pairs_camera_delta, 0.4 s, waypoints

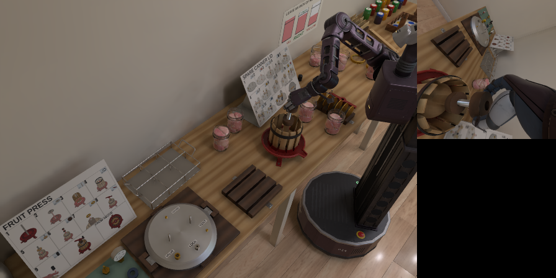R 371 -143 1550, -17 27 95, -88 39 -27, 46, tips 13 10 105, 20 68 105, 6 69 105, -8 35 51, -18 34 46. Base. Camera 1331, 0 -68 -74

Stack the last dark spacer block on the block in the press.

position x=-4 y=+11 z=+15 grip=-14 thumb thumb_x=+0 thumb_y=+5 thumb_z=+0 index index_x=+0 index_y=-2 index_z=+0 middle middle_x=+0 middle_y=-2 middle_z=-1 ring ring_x=+0 ring_y=-1 ring_z=+1 little little_x=+0 little_y=+0 little_z=+0 | base forward=+0 left=+0 turn_left=+0.0
